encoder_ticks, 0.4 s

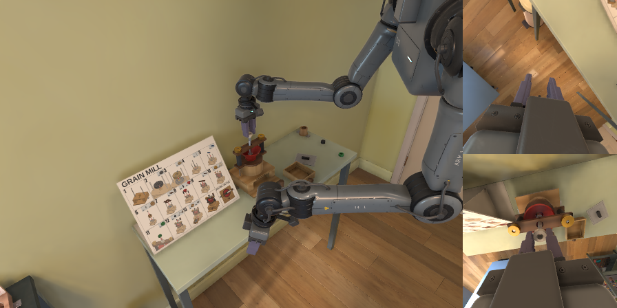R joints 19 -1 -7 81 8 -100 35, 538 -207 259, 0 0 -100, -59 -81 0, 26. L joints -8 -1 3 97 3 -74 -3, 435 270 167, 26 2 -97, 6 -100 0, 34. Torso joints 705. Base. Camera 300 790 908, 25 -77 -59, -96 -25 -9
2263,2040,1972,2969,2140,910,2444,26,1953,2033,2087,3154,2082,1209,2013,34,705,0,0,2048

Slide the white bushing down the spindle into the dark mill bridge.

2261,2038,1974,2952,2139,929,2443,17,1953,2033,2087,3154,2082,1209,2013,34,705,0,0,2048
